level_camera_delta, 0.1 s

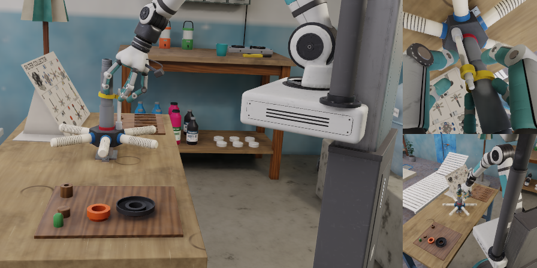R -237 287 1430, -41 91 -5, -91 -41 -12, 63, tips 0 -38 147, 35 -12 146, 25 32 147, -24 33 147, -36 -11 147. Base. Camera 482, 2 27 96, 100 -6 0

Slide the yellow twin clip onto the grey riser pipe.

R502508499500500498485t500500500i501500500m490491497r507493498l499500500 B500500500
